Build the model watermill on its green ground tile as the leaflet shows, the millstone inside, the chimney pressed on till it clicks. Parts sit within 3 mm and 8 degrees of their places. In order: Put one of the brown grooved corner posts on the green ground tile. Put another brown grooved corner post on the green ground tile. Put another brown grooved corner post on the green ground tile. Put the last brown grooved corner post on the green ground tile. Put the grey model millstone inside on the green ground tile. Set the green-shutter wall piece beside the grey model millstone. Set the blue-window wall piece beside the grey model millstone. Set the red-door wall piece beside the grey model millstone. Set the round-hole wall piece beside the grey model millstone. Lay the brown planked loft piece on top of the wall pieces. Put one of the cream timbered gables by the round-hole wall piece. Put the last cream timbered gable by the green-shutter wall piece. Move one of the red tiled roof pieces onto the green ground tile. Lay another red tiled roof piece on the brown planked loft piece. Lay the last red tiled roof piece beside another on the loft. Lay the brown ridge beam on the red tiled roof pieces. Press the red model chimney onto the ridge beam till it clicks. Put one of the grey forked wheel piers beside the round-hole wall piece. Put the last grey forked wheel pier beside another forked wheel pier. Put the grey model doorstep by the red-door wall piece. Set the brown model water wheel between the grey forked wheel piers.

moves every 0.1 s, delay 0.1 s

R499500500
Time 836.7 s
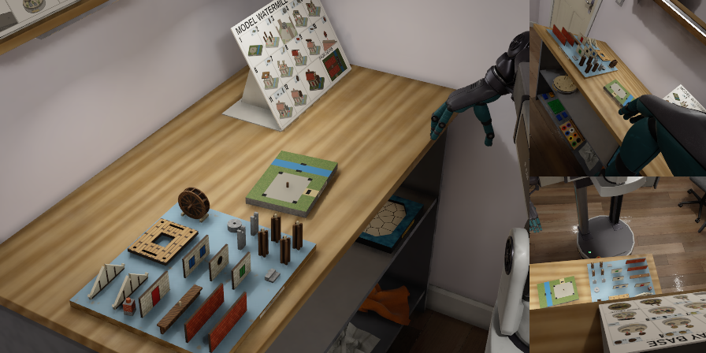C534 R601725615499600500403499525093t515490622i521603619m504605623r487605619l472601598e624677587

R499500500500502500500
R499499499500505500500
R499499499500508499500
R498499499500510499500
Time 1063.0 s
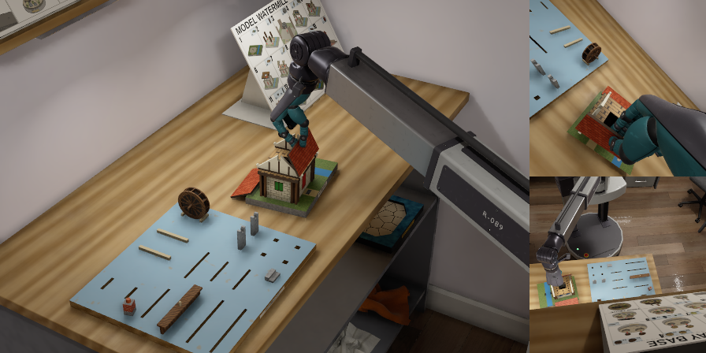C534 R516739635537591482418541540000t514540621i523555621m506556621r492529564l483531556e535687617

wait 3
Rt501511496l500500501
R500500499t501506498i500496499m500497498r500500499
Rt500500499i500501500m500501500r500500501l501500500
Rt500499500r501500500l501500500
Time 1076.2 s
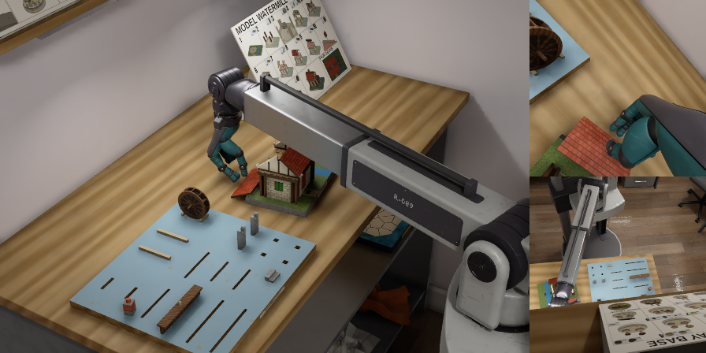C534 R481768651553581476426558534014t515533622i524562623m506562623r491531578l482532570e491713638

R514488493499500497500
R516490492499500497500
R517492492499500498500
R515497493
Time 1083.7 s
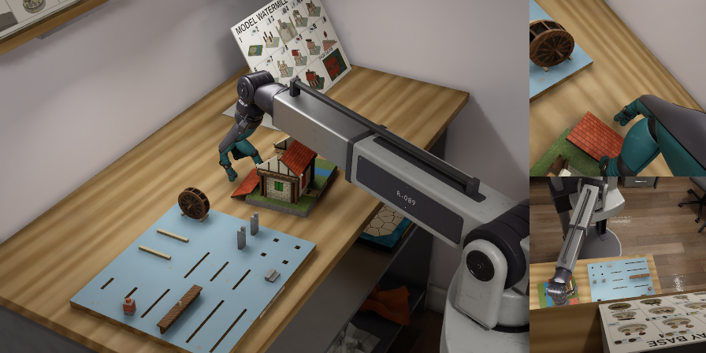C534 R485767649533593485415537539062t515509622i524585623m506586623r491531578l482532570e507712630

R504503498
R503502498500500501500
R503502498501500502500
R503502499501500503500
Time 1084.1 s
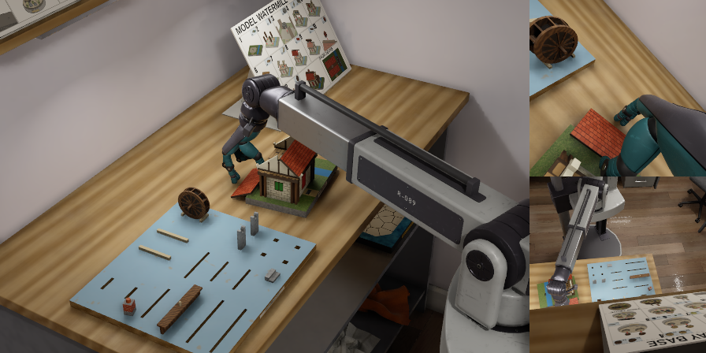C534 R486769648531594486415535539062t515509622i524585623m506586623r491531578l482532570e510713628

R502502499501499503500
R501502500502499503500
R499502500502500503500
R498501500501501503500
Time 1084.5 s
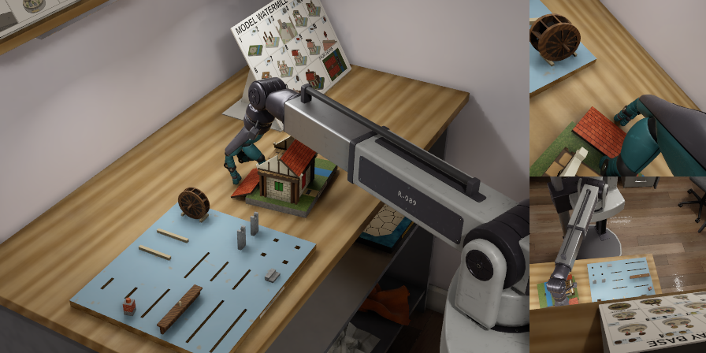C534 R487770648527595488413530539061t515509622i524585623m506586623r491531578l482532570e513714627

R498501500501500503500
R498501501501500503500
R497501501501500502500
R497501501
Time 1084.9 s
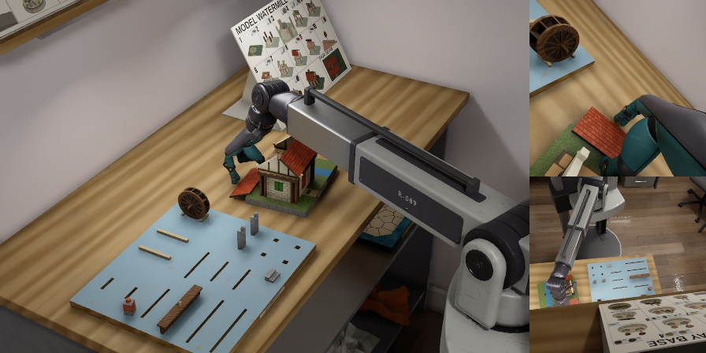C534 R486770648523597489412525540062t515509622i524585623m506586623r491531578l482532570e515715626

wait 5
R499501500
hold
hold
hold
Rm500502500
hold
hold
hold
hold
Rt500504500i500502500m500497501
Rt500506500i500500499m500495500
hold
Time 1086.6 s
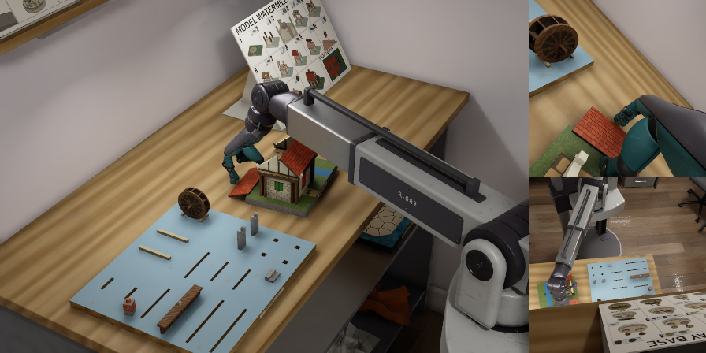C534 R486770648523597490412525540061t515509622i524586623m506585623r491531578l482532570e515716626

Ri500497500m500495500
Ri500495500m500495500
Ri500493500m500495500
Rt500500499i500495500m500495500
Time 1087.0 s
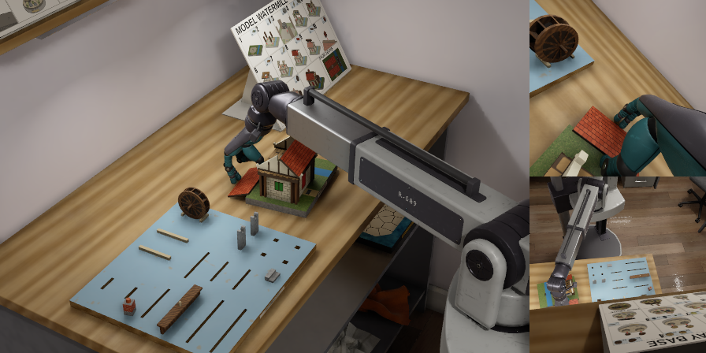C534 R486770648523597490412525540056t515510622i524584623m506579623r491531578l482532570e514716626

Ri500495500m500495500
Rt500499500i500495500m500495500
Ri500495500m500494500
Rt500499500i500495500m500494500
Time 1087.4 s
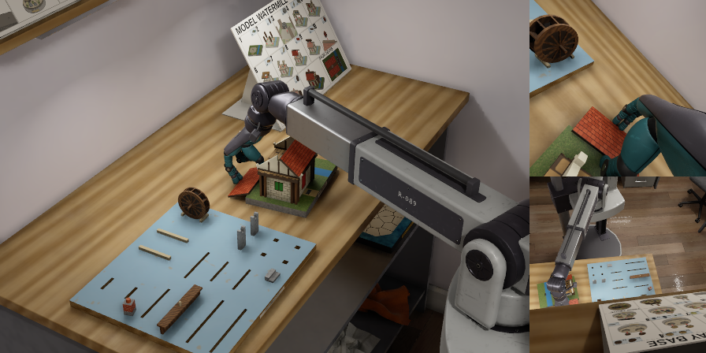C534 R486770649523597490412525540051t515510622i524577623m506575623r491531578l482532570e514716626

R500501500500500500500i500495500m500494500
Ri500496500m500499500
Ri500495500
Ri500495500m500500499
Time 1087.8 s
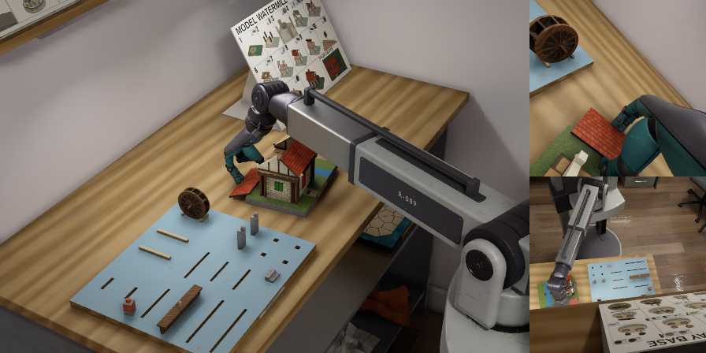C534 R486770649522597490412525540048t515508622i524571623m506572624r491531578l482532570e515716626

Ri500497500
Rt500505500i500498499m500496499r500500499l501500499
Rt500509500i499497499m500494499r501499496l501499496
Rl502499496
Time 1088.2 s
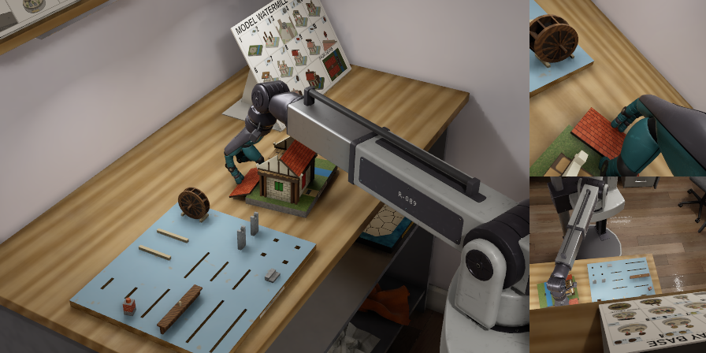C534 R486770649523597490412525540047t515509622i524570623m506572623r491531578l482532570e515716626

R500501500499500499500t500507499i499495499r500499496l502499496
R500502499499500498500i500497500m500492498r500499496l502500496
R500502499499500497500m500493498r500499496l501499496
hold
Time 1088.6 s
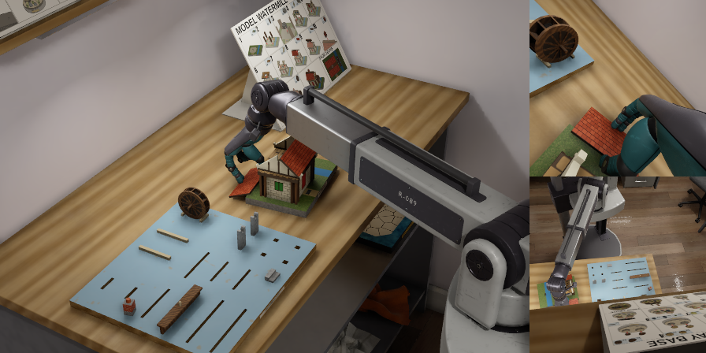C534 R486770648524596489412526540044t515511623i523567623m506573624r492530573l483531564e514715626

Rt500505499i500499500r500499496l500500497
hold
Rr500499496l500500498
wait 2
Rt499504499r500500497l501500499
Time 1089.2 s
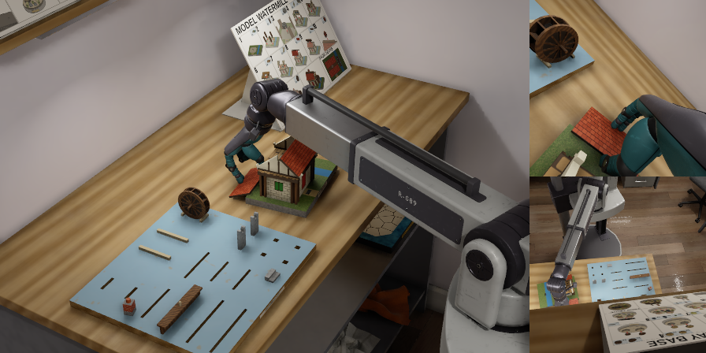C534 R486770648525596489412527540044t515511623i523568623m507574624r492528568l483530560e514715626

R499502500499500498500
R497502501
R496502501
R495502502500500498500m499491498r500501498
R494502502
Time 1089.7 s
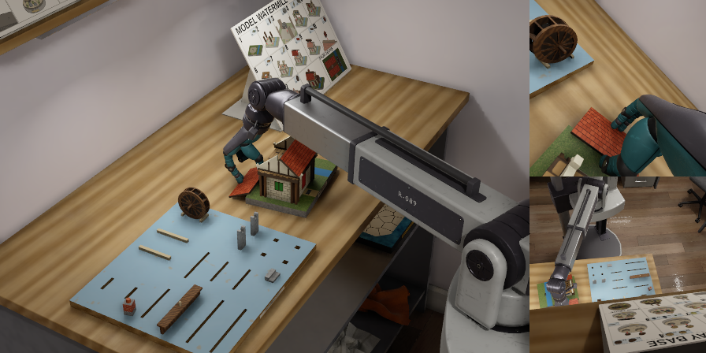C534 R486770649526596488413528540044t515510623i523567623m507573624r492528567l484530558e513715627

R493502503
R493502503t500506498i501501500m500493498
R494502503500500500500
R494502502
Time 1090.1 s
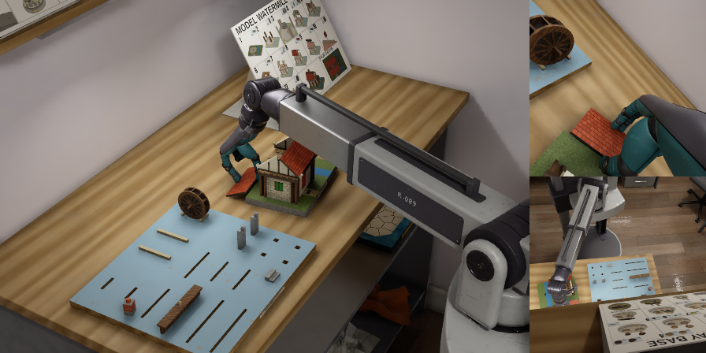C534 R484770650527595488413530540044t515510623i523566623m506572624r492529566l483531558e510715628

R494503502501500501500
R494503502501500503500
R495503502502500503500
R496503502502500504500
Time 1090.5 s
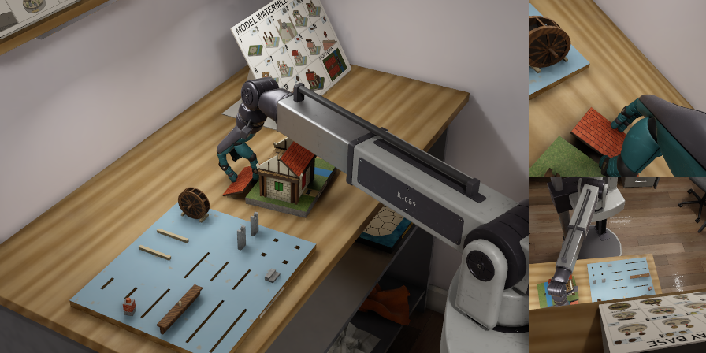C534 R482770650525596488412527540044t515510623i524567623m507572624r492529566l483531558e509715629

R496503502502500504500
R496503502502500505500
R496503502502500504500
hold
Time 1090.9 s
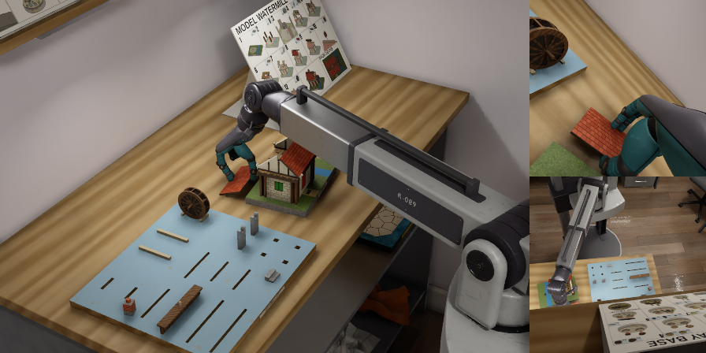C534 R480770651520598491411522540044t515510623i524567623m507573624r492529566l483531558e511716628

hold
hold
R498503500500500501500
R496503501501500502500
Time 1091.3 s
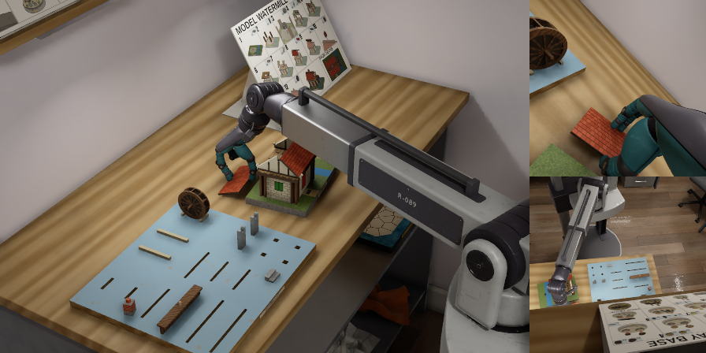C534 R480770651517598492410518540044t515510623i524567623m507573624r492529566l483531558e512717627

R495503502502500503500
R495504502502500504500
R496504502502500505500
R495504502502500504500
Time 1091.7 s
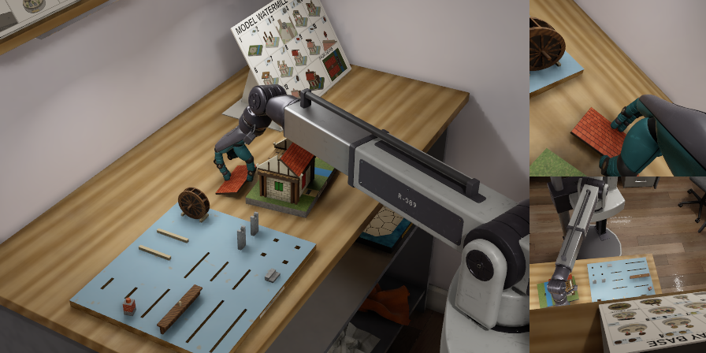C534 R478770652511599495410512541044t515510623i524567623m507573624r492529566l483530558e513718627

R495504502502500504500
R495504502502500504500
R495504502502500504500
R495504502502500504500
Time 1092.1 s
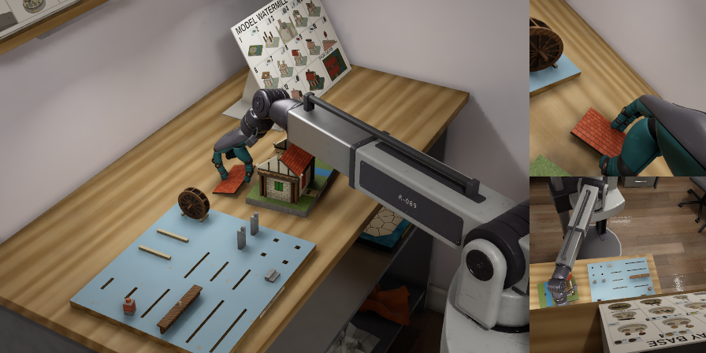C534 R477771653505600498409505541044t515510623i524567623m507573624r492529566l483531558e515720626

R495504502502500504500
R495505502502501504500
R495505502502501504500
R495505502502500503500
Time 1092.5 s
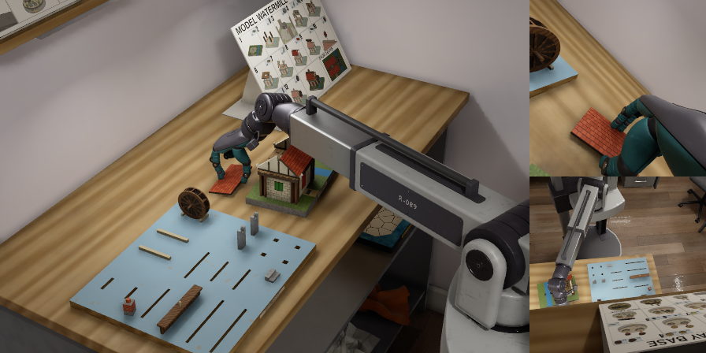C534 R475771654498600500409498542044t515510623i524567623m507573624r492529566l483531558e516722625

R496504502502500502500
R496504502501500502500
R497504501
hold
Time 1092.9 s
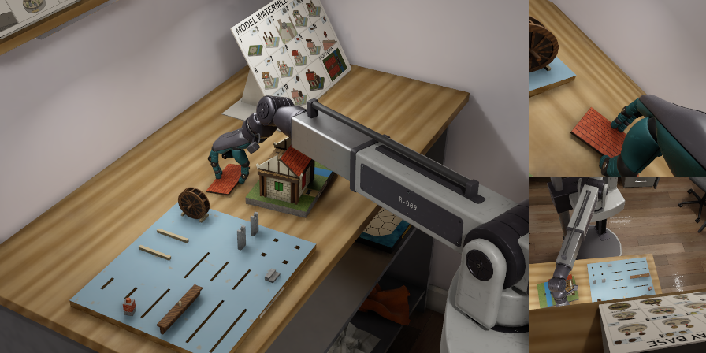C534 R473772654494600502409494541045t515510623i524567623m507573624r492529566l483531558e517723625

hold
R498503501t500503499m500497499
R498502501t501500500m500501500r500500499
Rt500499500i500501500r500500501
R499501500t500499500m500501500r499500500
Rt500499500i500502500m500501500r500500499
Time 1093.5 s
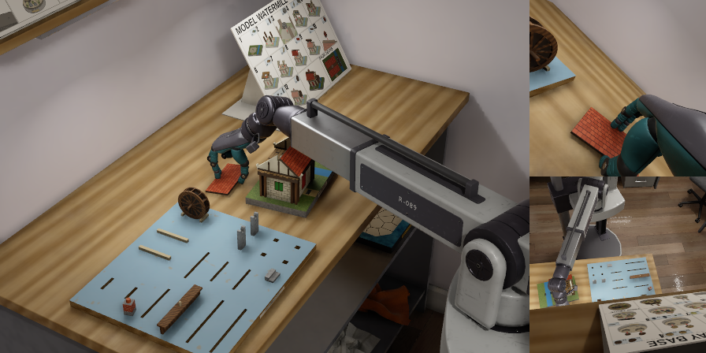C534 R473772654494600502409494541046t515509623i524567623m507573624r493529566l484531558e517723625

R499499500t500498500m500502500r500500499
R499495500500500499500t500494500i500506500m500506500r500501500l500500501
R500492500t500492499i500513500m500512499r500500503l500500502
R501493499499500497500i500517500m500513499r499500503l499501508
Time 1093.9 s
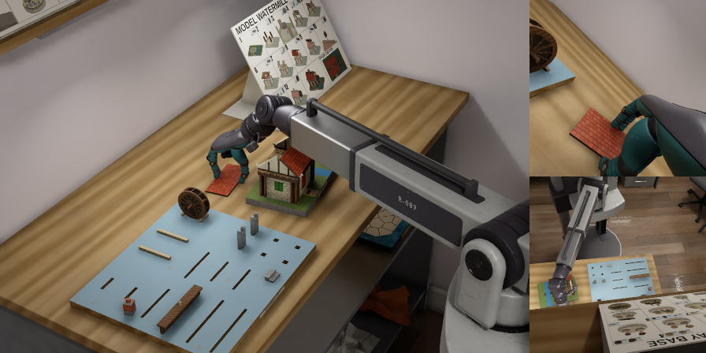C534 R473771654495600502409494541051t515507623i524570623m507576624r493529567l483530558e516722625

R501497499498500496500t500498499r499500503l499501506
R500500499498500496500t500501500i500508500m500504500r499501503
Rt500503500i500503500r500501503l500501502
Rr500501503l500501502
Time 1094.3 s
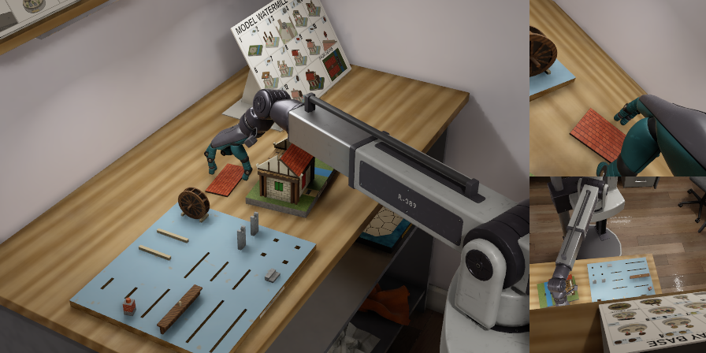C534 R474769654499600500409499541071t515502621i524587623m507588623r492529572l482531564e515720625

R500500499500500499500t500503500r500501503l500501502
Rt500503500r500501503l500501502
Rr500501504l500501505
hold
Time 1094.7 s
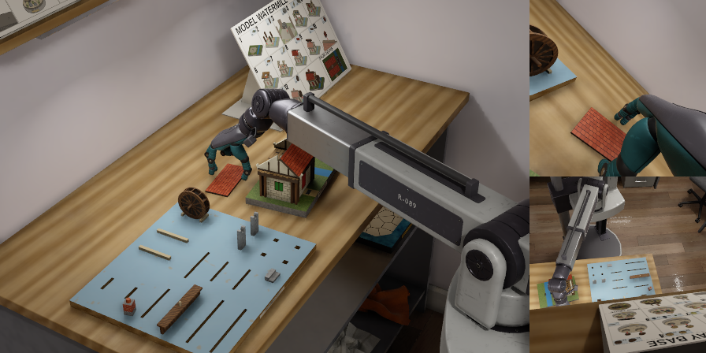C534 R474769654500600500409500541068t515505622i524588623m507589623r492531575l482532566e515719625

hold
R499500500
Rt500498501i499502500m499495499
Rt500493501i496508499m498481496
Rt500488501i494512497m498463484
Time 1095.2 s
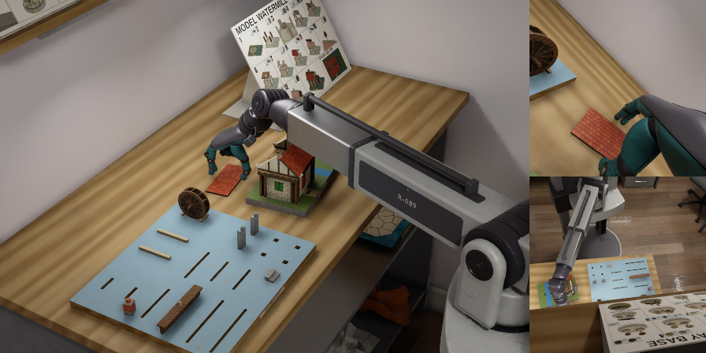C534 R474769654501600500409500541067t515506622i524589623m507588623r492531579l482533570e515719625

Rt500486500i494512496m500457471
Ri495508497m501468470
Rt500494499m501486484
Rm501494492
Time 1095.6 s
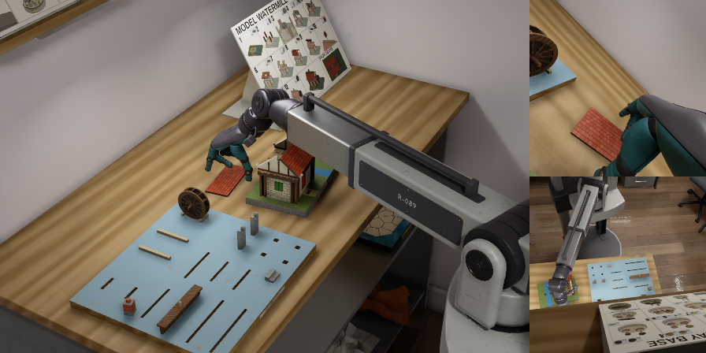C534 R474769654501600500409500541065t515492623i517602619m505542597r492531579l482533570e515719625

Rm501497495
Rt500501500i500499501
R499499500t500505500i500496501m500499497
R498499500t500509500i500493502
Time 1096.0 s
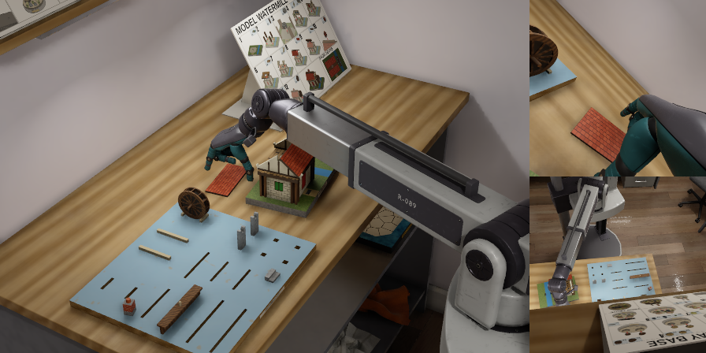C534 R474769654501600500409500541064t515490622i516603619m506536588r492531579l482533570e515719625

R498500500499499500500t500511500i500491503
R498500500t500510499
Rt500510494i499493500
R499500500t500509490i499491493
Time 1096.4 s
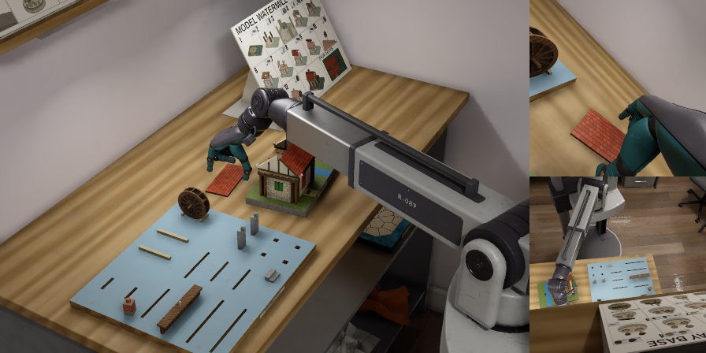C534 R474769654501600499409501540049t515501622i516594621m506536587r492531579l482533570e514719626

Rt500502497i500496496
Rt500502496i500496493
Rt500504498i500498501m500500499r500500499l501500500
Rt500503496i500499498m500500499
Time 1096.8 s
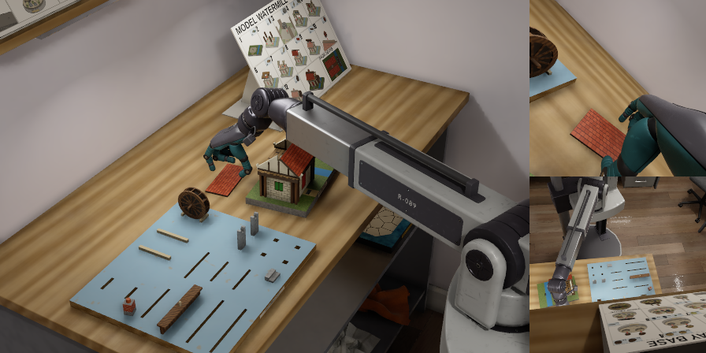C534 R473769654500600499409501540038t515508616i515587617m506536587r492531579l482533570e514719626

Rt500502499i500499500
Rt500504500i501495499m500499498r500499497l500499498
Rt500499500i500500498m500500501r499500500l500500501
Rt500502499i500498500m500499500r500500499l500499500
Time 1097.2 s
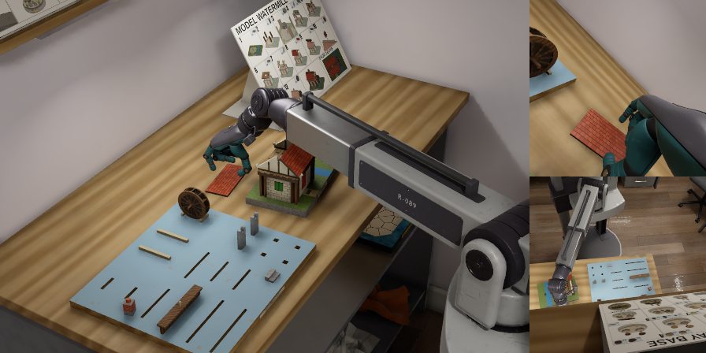C534 R473769654500600499409501540033t515512613i515585616m506536586r492531578l482533570e514719626

Rt500503499i500497500m500499496r500499496l501499497
R499501500t500498499i500501498m500501501r500501500l500500501
R499504500t500497500r500500501
R499508500m500501503
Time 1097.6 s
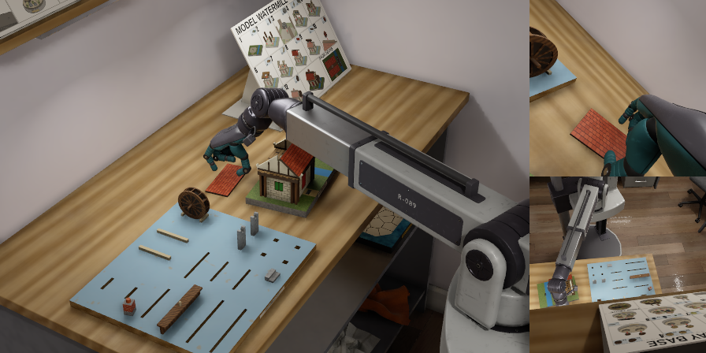C534 R473769654500600499409501540030t515513612i515582614m506536585r492531576l482531569e514719626

R500509500
R500509500
hold
hold
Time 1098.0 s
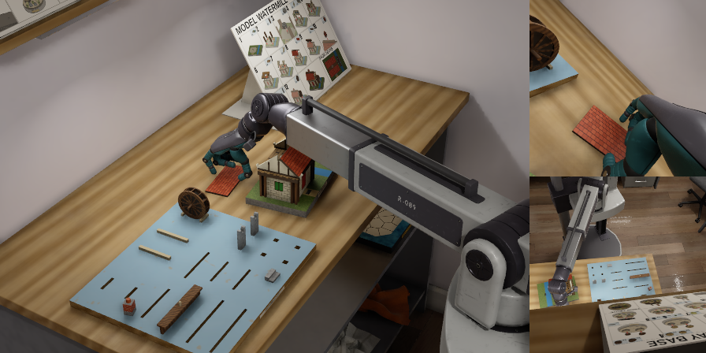C534 R473773654500600499409501540034t515511612i515584613m506536587r492531578l482532570e514722626

hold
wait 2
R499502500
R499503500
R499503499
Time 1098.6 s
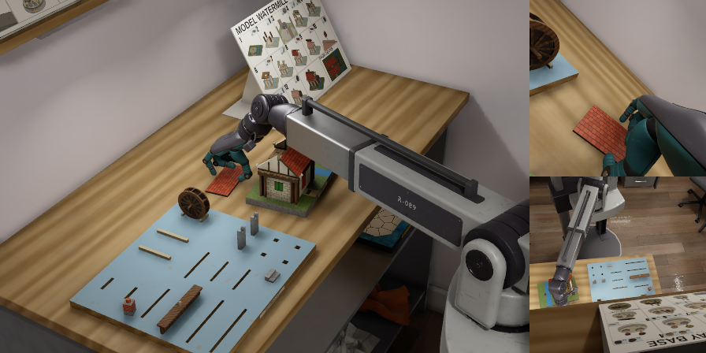C534 R473773654500600499409501540034t515511612i515584613m506536587r492531578l482532570e514722626

R500503499
R500503500
R499503501
R499502500
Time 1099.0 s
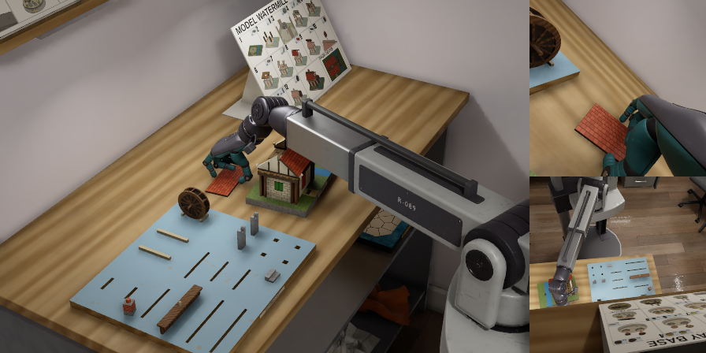C534 R474774654500600499409501540034t515511612i515584613m506536587r492531578l482532570e514724626

R499502500
hold
R499500500
hold
hold
R500500500
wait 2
R499503500t500502497i500498497
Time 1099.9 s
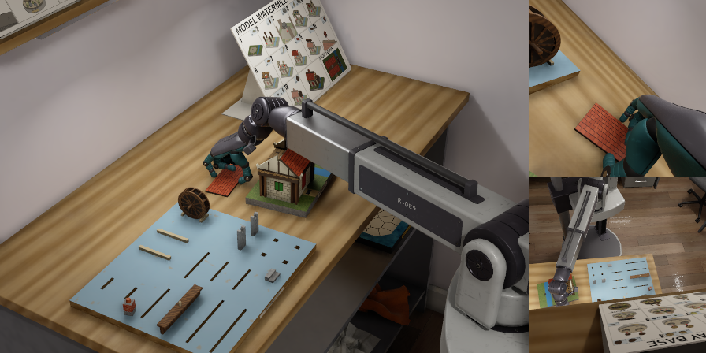C534 R473775654500600499409501540034t515511612i515584613m506536587r492531578l482532570e514724626

R499505500t500503500i500496500m500500499r500500499l501500499
Rt500506499i500493499m500498496r500499496l502500497
Rt500505499i501493499l502499496
Rt500505499m500498496r500499496l502499496
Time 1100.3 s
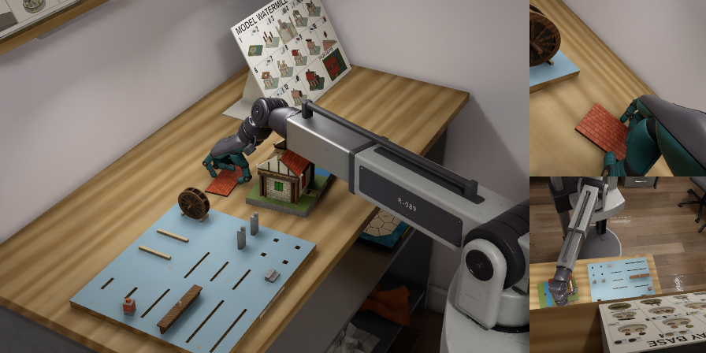C534 R473775654500600500409500540030t515514611i515582611m506535585r492531576l482532568e514724626

Ri501495499m500498496r500499496l501499496
Rm500498496r500499496l501499496
Rm501499496r500499496l501500497
Rm501499496r500499496l501500497
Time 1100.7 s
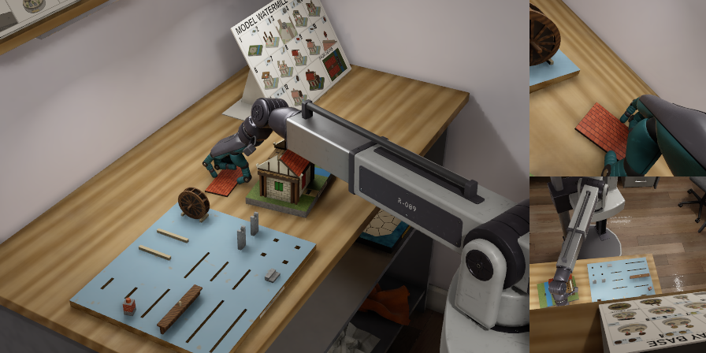C534 R473775654500600500409500541028t515514610i515582610m506533579r492529572l483530563e514725626

R500504499m500499496r500499496
R500505499
Rt501504499m500500497r500500496l500501499
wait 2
R500505500
Rm500500499r500500497l501500500
